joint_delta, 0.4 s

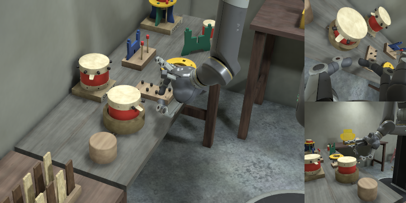R joints -16 39 -4 139 42 -49 64, 572 4 94, 68 -22 -70, 20 -86 47, 15, tips 0 -20 158, 30 125 157, 0 18 160, -30 123 159. Torso joints 685. Camera 208 1260 1021, 24 -78 -58, -95 -32 3

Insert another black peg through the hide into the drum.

R567476436389346890239499t500500500i500500500m500499500r500503498
